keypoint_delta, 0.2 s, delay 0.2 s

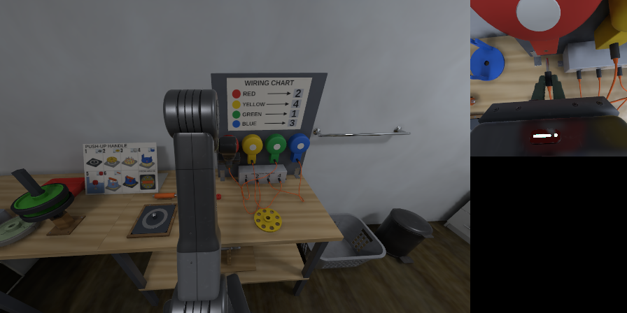R -34 514 726, -2 86 50, 100 0 5, 13. Base. Camera 1484, 0 53 85, 100 0 0

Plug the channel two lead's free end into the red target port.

R498500517514500501488500500 B500500500
